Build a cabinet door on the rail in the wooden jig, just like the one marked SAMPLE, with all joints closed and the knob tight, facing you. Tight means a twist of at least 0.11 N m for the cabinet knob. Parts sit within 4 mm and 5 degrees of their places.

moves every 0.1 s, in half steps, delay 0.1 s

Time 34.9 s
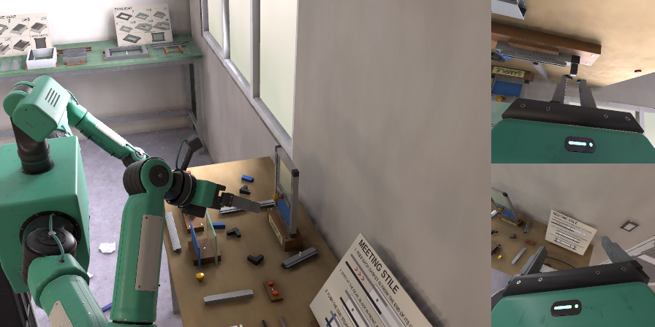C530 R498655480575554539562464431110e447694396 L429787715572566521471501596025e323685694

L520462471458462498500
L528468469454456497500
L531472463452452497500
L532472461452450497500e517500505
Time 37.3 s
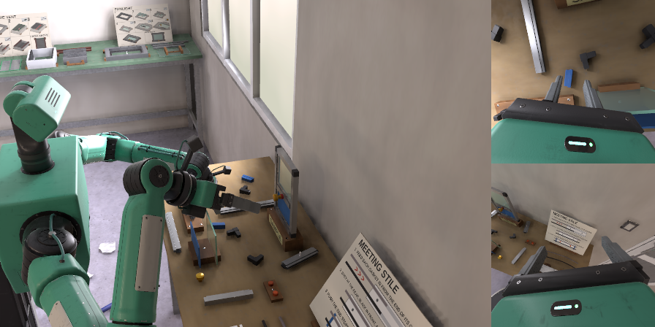C530 R498655480575554539562464431110e447693396 L474786664531594512503512401042e370734689

L519542475483448503500
L512530482489462502500
L504516491494478501500
L501504496498492500500
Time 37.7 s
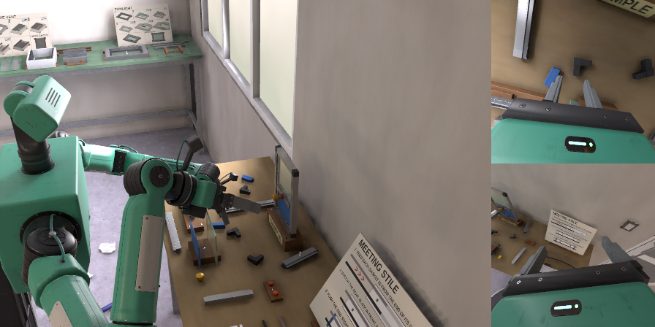C530 R498655480575554539562464431110e447693396 L479795658524597511540500408042e377744682

hold
hold
L498500502
hold
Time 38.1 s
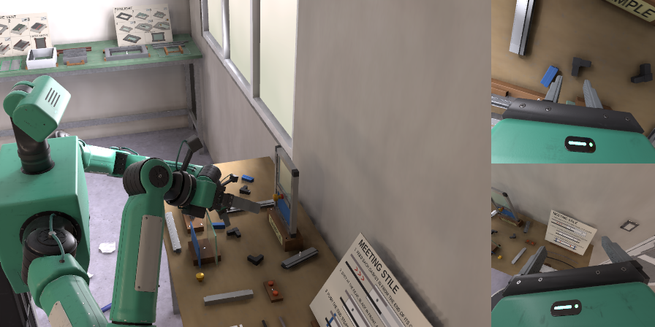C530 R498655480575554539562464431110e446693396 L479796658523597511543500410042e378744681

L500508500
L505522497
L507538497498498500500
L509542498
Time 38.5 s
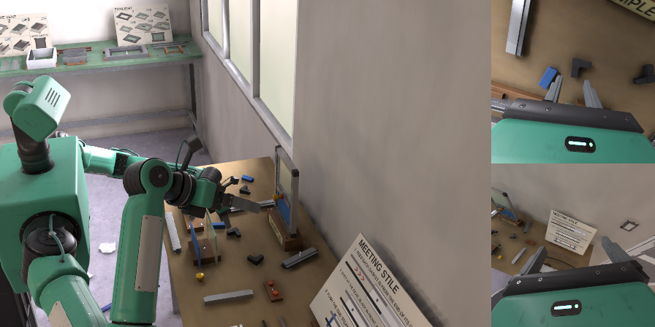C530 R498655480575554539562464431110e447693396 L480799658523597511543500410042e378745681

L508540501
L508536501
L506530503
L504524503
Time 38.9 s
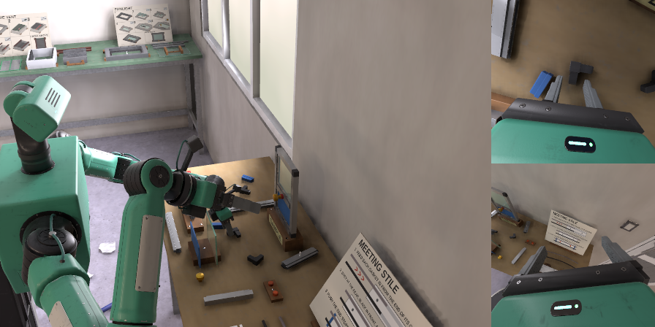C530 R498655480575554539562464431110e447693396 L482807658523597510544499410042e379749678

L502518502
Le506498501
hold
hold
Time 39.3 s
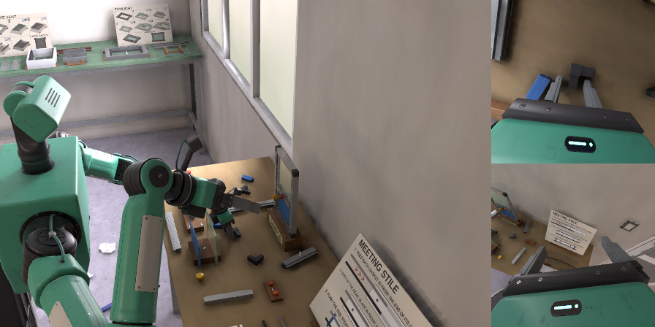C530 R498655480575554539562464431110e447693396 L483811658523597510544499410042e380750677

hold
hold
hold
L500498500
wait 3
L493476497
L487454494
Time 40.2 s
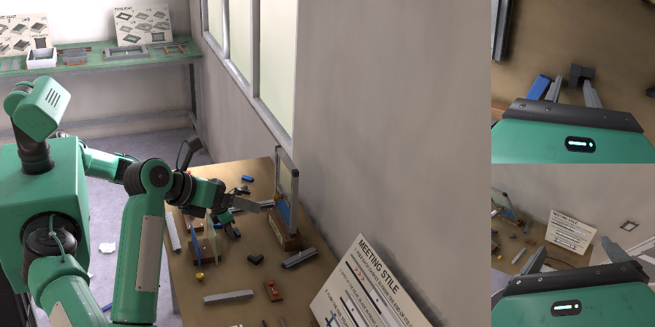C530 R498655480575554539562464431110e447694396 L483811658523597510544499410042e380749677

L485444495
L487450495
L493470497
hold
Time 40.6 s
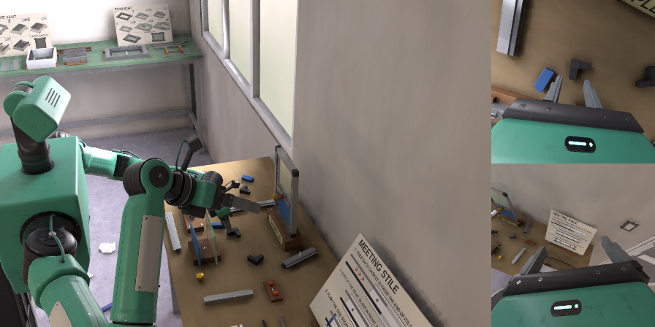C530 R498655480575554539562464431110e447693396 L481801657524597510544499410042e379746680

hold
hold
hold
hold
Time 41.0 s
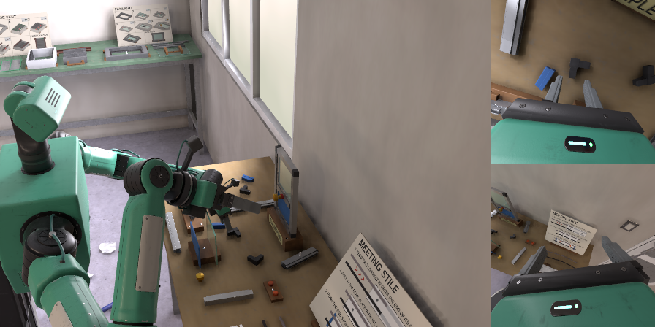C530 R498655480575554539562464431110e447694396 L481800657523597510544499410042e379746680

hold
hold
L502514502
L505530505500498500500
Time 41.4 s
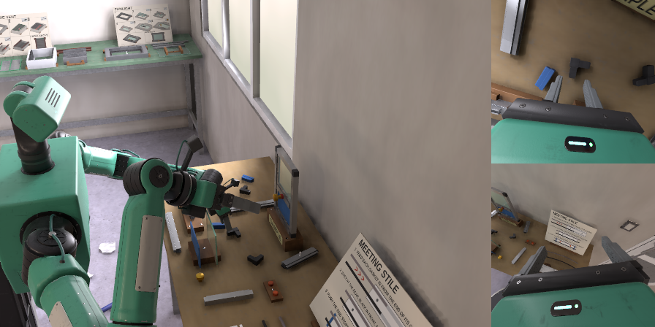C530 R498655480575554539562464431110e447693396 L481800657523597510544499410042e379746680

L507540505
L507538505500498500500
L504530503
L502522502
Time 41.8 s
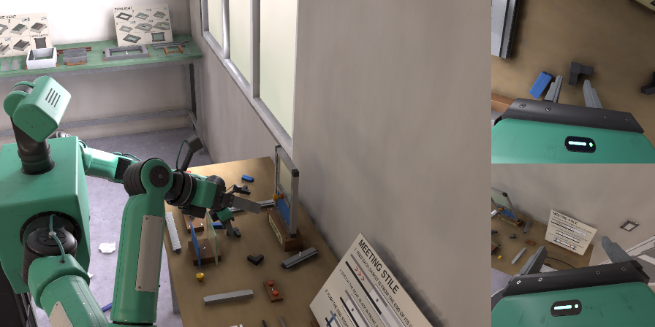C530 R498655480575554539562464431110e447694396 L483808658523597510545499411042e380749678

L500512502
hold
hold
L498498500500500500460
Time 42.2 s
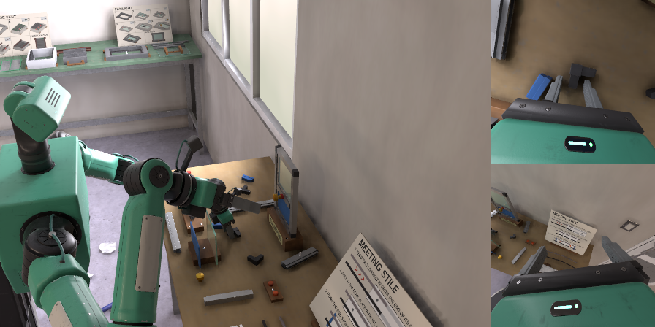C530 R498655480575554539562464431110e447693396 L483810658523597510545499411042e380750677

L498498500500500500460
L498498500500500500473
hold
L498494500
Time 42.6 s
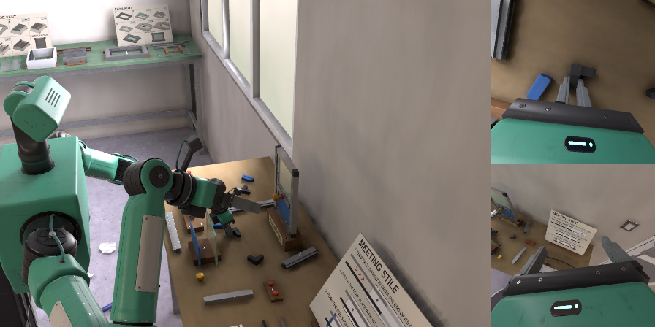C530 R498655480575554539562464431110e447693396 L483810658523597510545499411014e380750677

L498476500
L500454500
L500444500
L498450500
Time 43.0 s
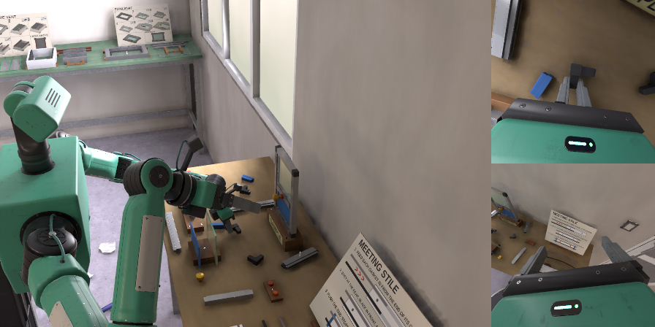C530 R498655480575554539562464431110e447693396 L483804658523597510545499411014e380748678

L498468502
hold
hold
hold
L496476501505514497500
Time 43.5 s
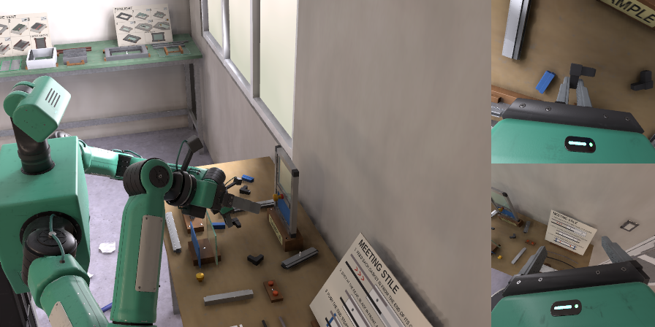C530 R498655480575554539562464431110e447694396 L483799658523597510545499411014e381746679

L491450502511528494500
L489426504516542491500
L485414503520552490500e477448536
L485412505524556490500e475442538
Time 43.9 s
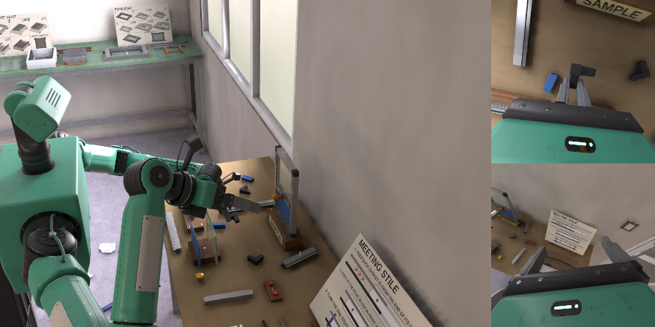C530 R498655480575554539562464431110e447693396 L482791659529595513529504404014e378742683

L482420507526556491500
L480428507528556491500
L481432505530556491500
L479440504532554494500
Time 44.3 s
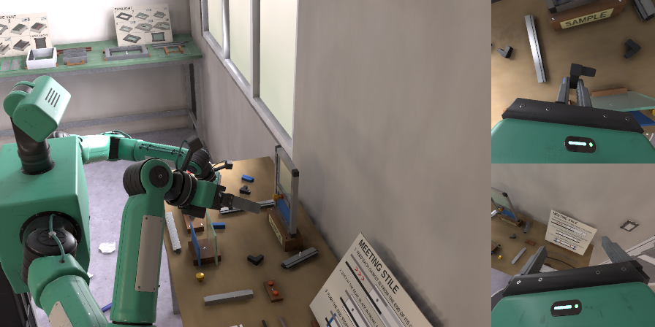C530 R498655480575554539562464431110e447693396 L479774660542590516489522403014e371730690

L477446506532552494500
L477454506534552492500
L477460506536550492500
L475468505540550493500
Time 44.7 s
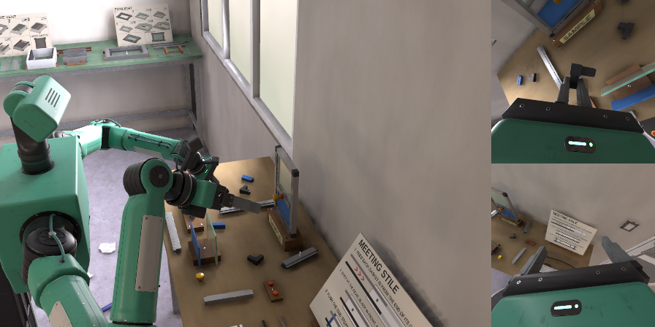C530 R498655480575554539562464431110e447693396 L474762661553583518456545422014e363720695

L475474505540548493500
L475480505542546494500
L472486507544546494500
L473496505545544496500
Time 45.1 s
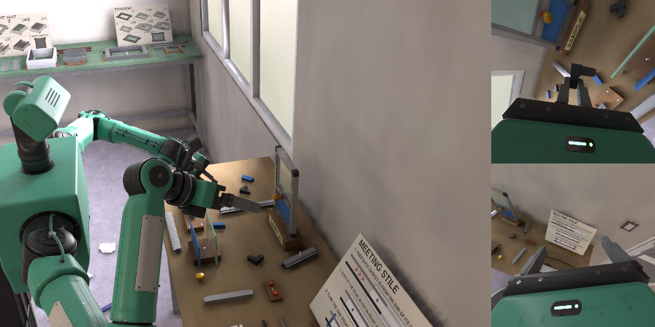C530 R498655480575554539562464431110e447693396 L469757662564574521438566458014e354712697

L473502505545542496500
L473510505548540495500
L473514505550540495500
L475522505550538495500
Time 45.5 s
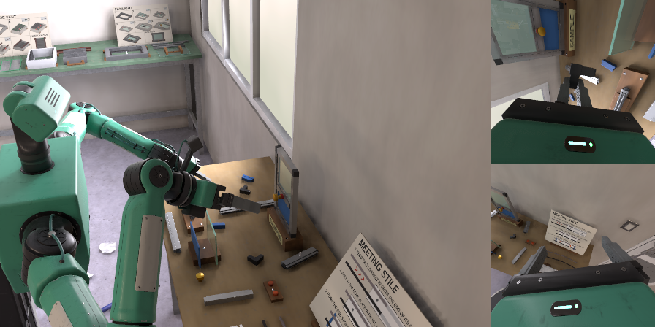C530 R498655480575554539562464431110e447693396 L464757663573564523434575503014e345705698

L475528505552536495500
L475536505552534495500
L475544503553532498500
L475550503555530498500
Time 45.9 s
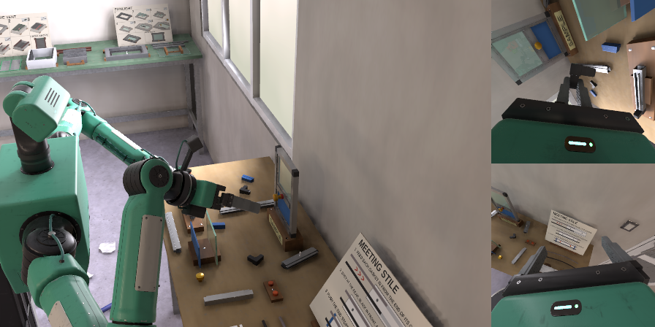C530 R498655480575554539562464431110e447693396 L459763664582552524443568547014e340702698

L477556504558528496500
L479564504558526496500
L479570502558524496500
L481576503558522496500
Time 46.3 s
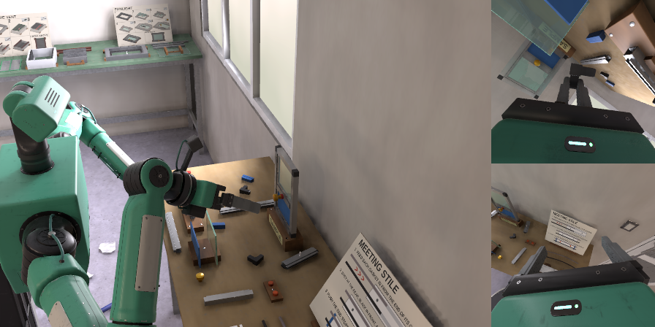C530 R498655480575554539562464431110e447693396 L455776665588540526457542580014e340707697

L484576501555520498500
L486566499545516498500
L490548500535512498500
L494526501518506499500
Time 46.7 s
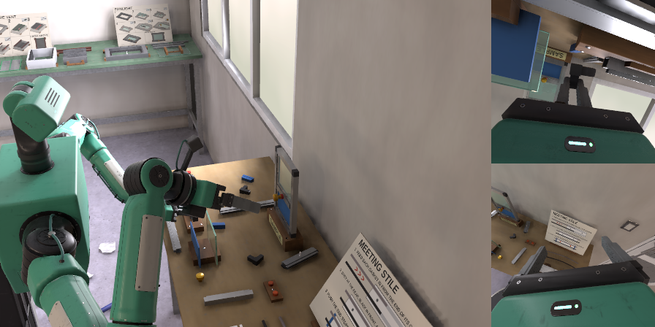C530 R498655480575554539562464431110e447693396 L451791666592529526470508595014e341718695

L496508499
hold
L498498500500500500500
hold
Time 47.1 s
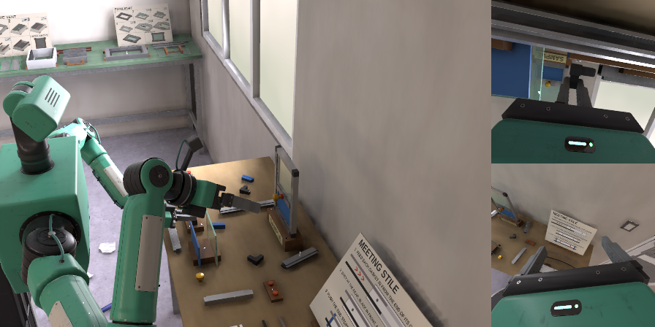C530 R498655480575554539562464431110e447693396 L451795666593526526473501596014e342721694

L497502507e506498501
L495508513498500498500e506496503
L495506513
L496502509
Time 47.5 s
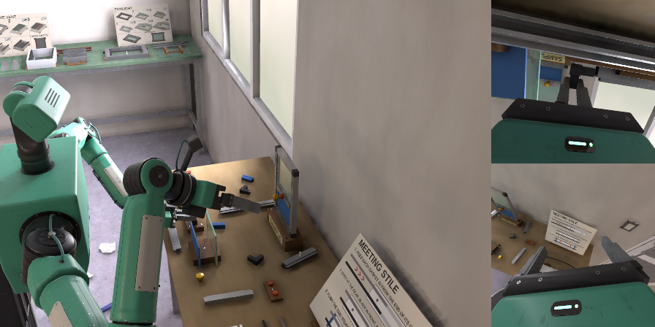C530 R498655480575554539562464431110e447694396 L450796668593526526473501596014e342720694

L497498507
L499500504
L499500504
L499500504
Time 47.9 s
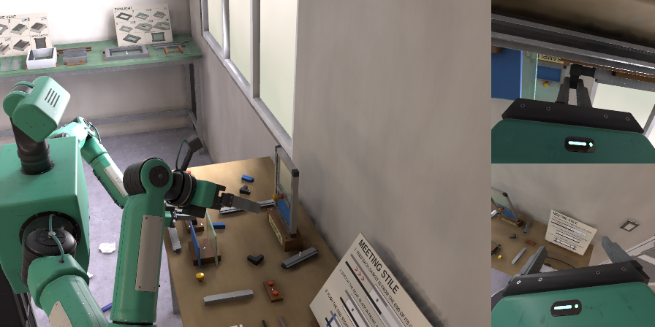C530 R498655480575554539562464431110e447694396 L450796669593525526473501596014e342720694

L497498506
L497498507
L497498506
hold
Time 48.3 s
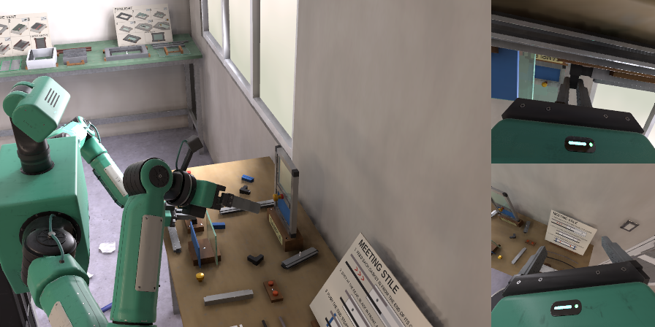C530 R498655480575554539562464431110e447694396 L450796670593526526473501596014e342719694

hold
L496498509
L492498521
L491498525
L492498523
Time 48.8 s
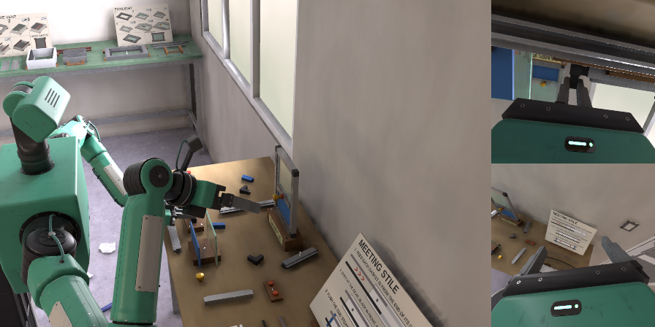C530 R498655480575554539562464431110e447694396 L449796672593526526473501596014e341718695

L493498515
hold
hold
hold
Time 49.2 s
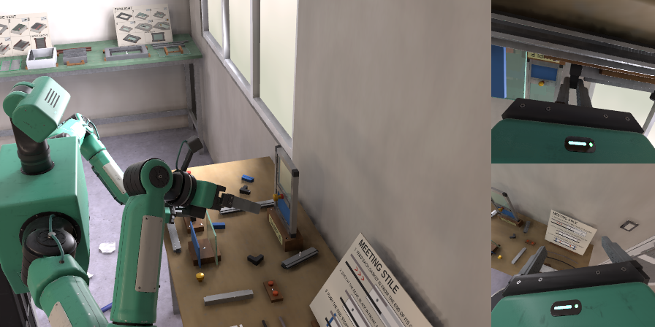C530 R498655479575554539562464431110e447694396 L449796675593526525473502596014e341716695

L497498504
L498498500502498500512
hold
hold
hold
